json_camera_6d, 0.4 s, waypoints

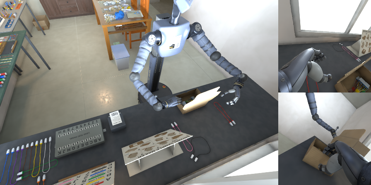R 332 87 1122, 59 27 76, 71 -62 -34, 41, tips 16 20 124, 21 75 126, 4 77 125, -13 75 122, -28 76 109. L 715 53 1044, -76 51 41, -21 -79 58, 59, tips 15 -10 124, 21 -84 126, 4 -84 125, -12 -85 122, -27 -86 109. Base. Camera 1012, 2 -60 -80
{"right": {"position": [0.332, 0.087, 1.122], "rotation": [-0.382, -0.740, 0.553, 0.711, -0.618, -0.335], "gripper": 0.041, "thumb": [0.016, 0.020, 0.124], "index": [0.021, 0.075, 0.126], "middle": [0.004, 0.077, 0.125], "ring": [-0.013, 0.075, 0.122], "little": [-0.028, 0.076, 0.109]}, "left": {"position": [0.715, 0.053, 1.044], "rotation": [-0.614, -0.355, -0.705, -0.212, -0.786, 0.581], "gripper": 0.059, "thumb": [0.015, -0.010, 0.124], "index": [0.021, -0.084, 0.126], "middle": [0.004, -0.084, 0.125], "ring": [-0.012, -0.085, 0.122], "little": [-0.027, -0.086, 0.109]}, "base": [0.000, 0.000, 0.000]}

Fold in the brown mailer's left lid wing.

{"right": {"position": [0.332, 0.098, 1.140], "rotation": [-0.382, -0.744, 0.549, 0.720, -0.612, -0.327], "gripper": 0.030, "thumb": [0.015, 0.020, 0.124], "index": [0.021, 0.072, 0.125], "middle": [0.004, 0.071, 0.125], "ring": [-0.013, 0.075, 0.122], "little": [-0.027, 0.076, 0.109]}, "left": {"position": [0.716, 0.054, 1.045], "rotation": [-0.614, -0.355, -0.705, -0.214, -0.785, 0.581], "gripper": 0.059, "thumb": [0.015, -0.010, 0.124], "index": [0.021, -0.084, 0.126], "middle": [0.004, -0.084, 0.125], "ring": [-0.012, -0.085, 0.122], "little": [-0.027, -0.087, 0.109]}, "base": [0.000, 0.000, 0.000]}
